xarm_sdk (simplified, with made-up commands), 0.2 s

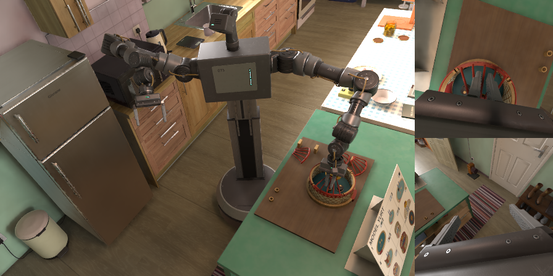R 444 -382 533, 75 15 -64, 36 -91 21, 110. L 527 409 145, 28 -13 -95, -45 -89 -1, 13. Base. Camera 1461 110 1437, -69 -17 -70, -9 98 -15
right.set_servo_cartesian([443.8, -382.0, 532.8, 162.1, -47.7, 35.1])
right.set_gripper_position(850)
left.set_servo_cartesian([526.9, 408.8, 145.4, -179.4, -18.1, -27.1])
left.set_gripper_position(100)
base.move(0.0, 0.0, 0.0)

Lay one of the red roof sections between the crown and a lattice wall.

right.set_servo_cartesian([443.9, -382.0, 532.9, 162.1, -47.7, 35.2])
left.set_servo_cartesian([527.0, 408.7, 145.4, -179.5, -18.0, -27.0])
left.set_gripper_position(145)
base.move(-0.1, 0.0, 0.0)
